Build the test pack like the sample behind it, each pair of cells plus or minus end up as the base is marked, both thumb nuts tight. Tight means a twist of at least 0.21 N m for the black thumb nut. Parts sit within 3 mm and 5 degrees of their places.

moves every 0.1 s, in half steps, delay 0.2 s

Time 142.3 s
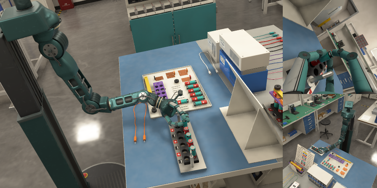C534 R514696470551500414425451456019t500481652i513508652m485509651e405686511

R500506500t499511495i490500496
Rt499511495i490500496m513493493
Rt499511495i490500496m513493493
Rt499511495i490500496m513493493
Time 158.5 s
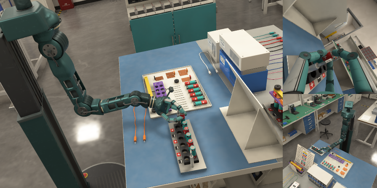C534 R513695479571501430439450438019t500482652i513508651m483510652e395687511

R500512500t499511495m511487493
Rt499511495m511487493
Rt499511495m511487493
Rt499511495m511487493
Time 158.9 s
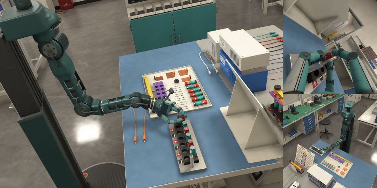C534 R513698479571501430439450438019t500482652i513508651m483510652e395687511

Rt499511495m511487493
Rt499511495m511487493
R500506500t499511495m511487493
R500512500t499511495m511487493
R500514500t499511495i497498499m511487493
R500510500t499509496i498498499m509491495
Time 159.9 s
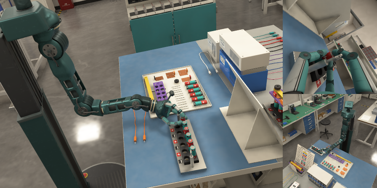C534 R513701479571501430439450438021t500481652i514508652m482510652e395687511

Rt500498500i502501500m498501500
Rt500497500i503502500m497502500
hold
Rt500498500i504502500m499500500
Ri503502501
Rt500499500i503502501
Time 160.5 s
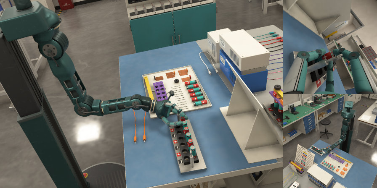C534 R513701479571501430439450438028t500477652i517510652m479512652e395687511

hold
hold
R493490507
R485480516
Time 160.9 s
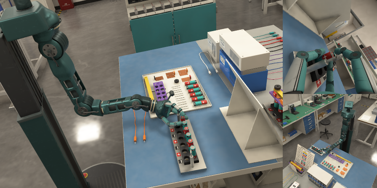C534 R513701479571501430439450438031t500476652i520512652m479512652e395687511

R479464524497500500500
R477448525493500499500
R497432519478498504500
R520420507461498508500
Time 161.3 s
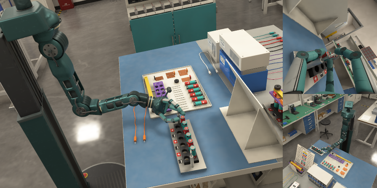C534 R509694484571499430440449439031t500476652i521512652m479512652e391688511

R538418499451496512500
R541424499448496515500
R541432502449494518500
R541438505447494520500
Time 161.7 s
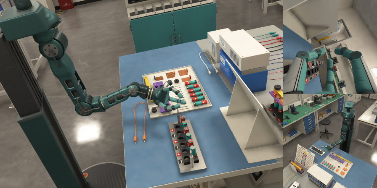C534 R515677485574483435446427458031t500476652i521512652m479512652e398687512

R544446508449494524500
R544456511450492525500
R546464515453490528500
R546470515453490531500
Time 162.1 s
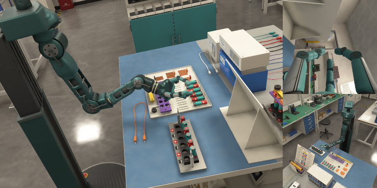C534 R524665487581474447461409486031t500476652i521512652m479512652e408685512

R546478517455488532500
R545484519456486533500
R542490522458484535500
R541496523458484535500
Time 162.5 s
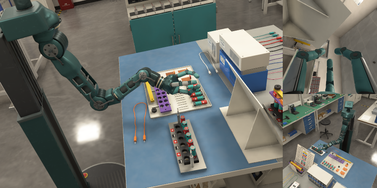C534 R534660491590478463483403516031t500476652i521512652m479512652e418682512

R539502525459482536500
R538506526462480539500
R534510528464478540500
R530514530464476540500
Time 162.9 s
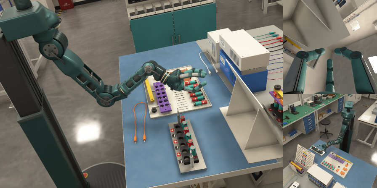C534 R543661496598495480504410543031t500476652i521512652m479512652e428677513

R524518530465474539500
R521518530467472540500
R517520532468472538500
R513518531469470540500
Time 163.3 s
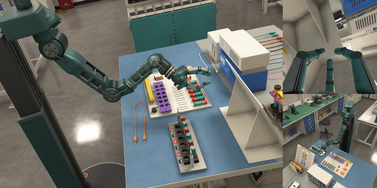C534 R548665503598520496517427566031t500476652i521512652m479512652e436672514

R507520531469468540500
R504518531471466538500
R500518530474466538500
R496514529474464538500
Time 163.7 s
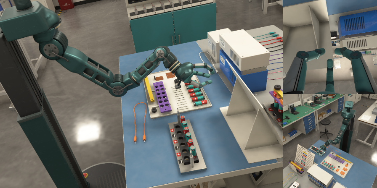C534 R550670510588547510518449584031t500476652i521512652m479512652e444665515

R491512527474462538500
R488510525475462537500
R484506523475462537500
R481502521476460535500
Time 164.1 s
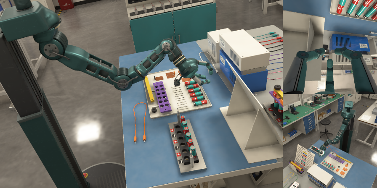C534 R548673516567571520504469595031t500476652i521512652m479512652e452658516

R480498519476458535500
R480494517478458534500
R478488512478456534500
R476484508476456532500
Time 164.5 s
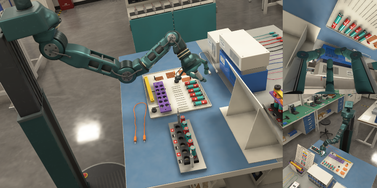C534 R543674520540589522481484597031t500476652i521512652m479512652e458650518

R476480505477458531500
R478478504480460528500
R482478502484466523500
R484480499488472519500
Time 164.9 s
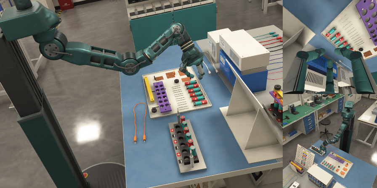C534 R537670521513598515455492589031t500476652i521512652m479512652e463641521

R489484498492480515500
R493490499495486509500
R497496500496494504500
hold
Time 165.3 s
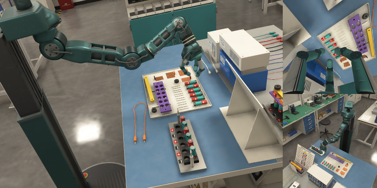C534 R534667521500600510442492581031t500476652i521512652m479512652e465636522

R500498500500500500500
hold
R499500499
R499508499e500508500
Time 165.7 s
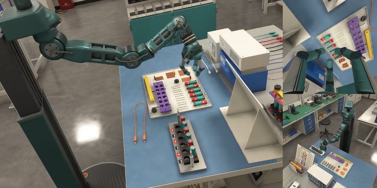C534 R534667521499600509441492581031t500476652i521512652m479512652e465636522

R500520500e500520500
R500534500e500534500
R500546500e500542500
R500552500e497546500
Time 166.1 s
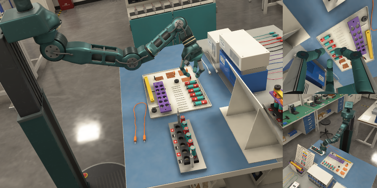C534 R534671521499600509442492581031t500476652i521512652m479512652e465640522

R500548500e500542500
R500538500e500538500
R500534500e501536501
R500536500e500538500
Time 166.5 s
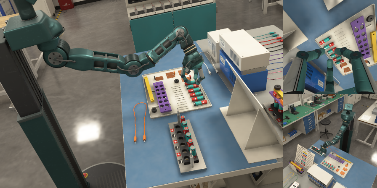C534 R534680521499600509442492581031t500476652i521512652m479512652e464647522

R500538500e500538500
R500538500e500538500
R500536500e501538501
R500538500e501540501
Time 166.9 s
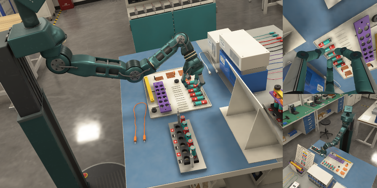C534 R534689521499600509442492581031t500476652i521512652m479512652e464657522

R500542500e500542500
R500542500e500542500
R500540500e500540500
R500532500e503536500
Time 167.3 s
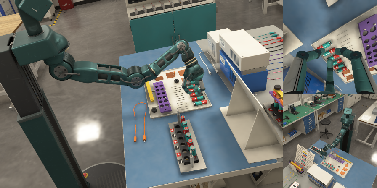C534 R534696521499600509442492581031t500476652i521512652m479512652e464663522

R500520500e503528500
hold
hold
hold
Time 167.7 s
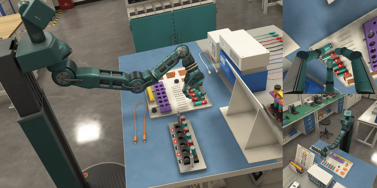C534 R534702521499600509442492581031t500476652i521512652m479512652e465671522

hold
hold
R500512500
R500522500
R500526500
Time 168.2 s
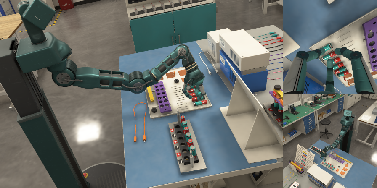C534 R534702521499600509442492581031t500476652i521512652m479512652e465671522

R500520500
R500514500
hold
hold
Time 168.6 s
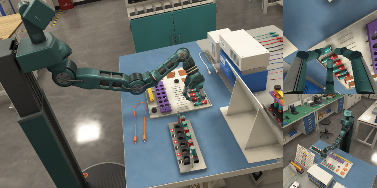C534 R534706521499600509442492581031t500476652i521512652m479512652e464673522

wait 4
R499510501
R499522501
R499528501
R500528500
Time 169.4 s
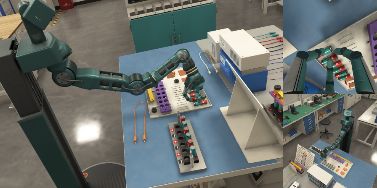C534 R534708521499600509442492581031t500476652i521512652m479512652e463675522

R500528500
R500526500
R500514500
R500506500
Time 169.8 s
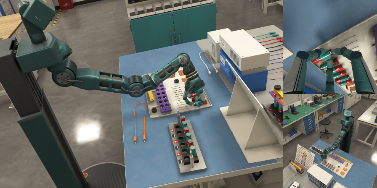C534 R534714521499600509442492581031t500476652i521512652m479512652e462677522

Rt500502500i498499500m501499500
Rt500504500i496498500m503498500
Ri496498500
Rt500504500i496497500m501500500
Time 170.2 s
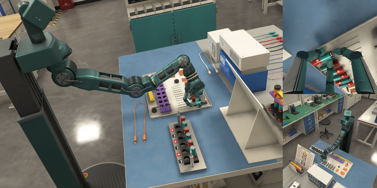C534 R534715521500600509442493581029t500478652i520511652m481511652e462677521

Rt500504501i496497500m499501500
Rt500499500i495497500
R499504501t500502499i495497498m506497498
Rt500506496i491495494m511494495
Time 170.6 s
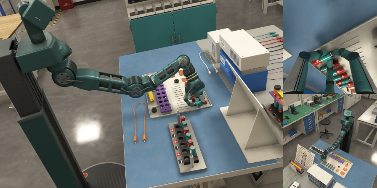C534 R534715521500600509442493581023t500482653i516509653m480511653e462677522

Rt500510495i489494492m514492493
Ri491494494
Rt500506498i496497498m508495497
Rm507495497
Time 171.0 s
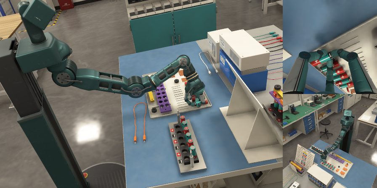C534 R534715521499600509442493581018t500482651i512507651m483510651e462677522

Ri495497498m508494497
R500500500t500508497i493495496m510493495
R500486500t500509496i491494495m512492494
R500470497500502500500t500508497i494495496m509493495
R503456484507506495500t500506497i496497497m507494496
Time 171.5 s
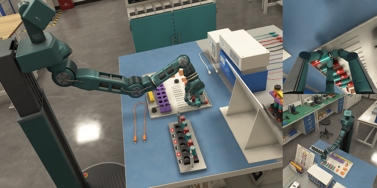C534 R534715521499600509442492581018t500482651i513507651m483510652e462677522

R505452467514514491500i497497498m507494497
R507456442523524486500i497496498m507493496
R509462422530532481500t500507497i495495498m508492496
R505466411536536476500t500508496i494494496m510491494
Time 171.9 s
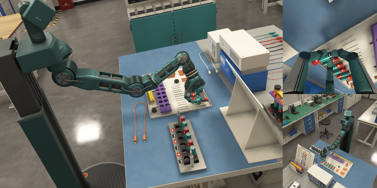C534 R535706517504599515447489584019t500482651i513507651m483510652e463676516

R503464411537536474500t500510496i493494496m511491494
R496462412538538473500i493494496m511490494
R491460414538536473500i493494496m511490494
R486458414540536474500i494494496m511490494
